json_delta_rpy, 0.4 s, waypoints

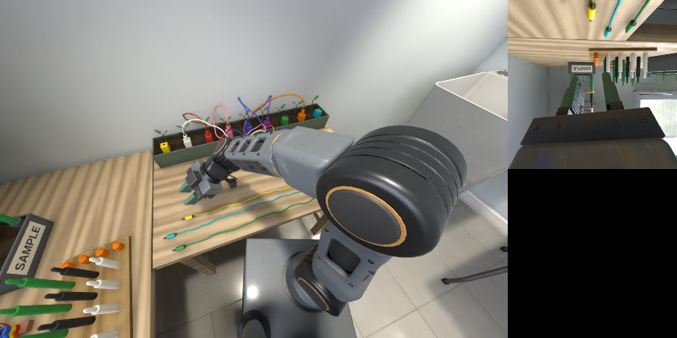R 254 367 151, -31 71 -64, -85 -50 -14, 32. Base. Head 1 53. Camera 14 168 603, 60 1 -80, 2 -100 0

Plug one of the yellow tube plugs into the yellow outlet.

{"arm": {"position": {"x": -4.0, "y": 11.0, "z": -87.1}, "rotation": {"roll": 5.3, "pitch": 12.1, "yaw": -8.8}}}
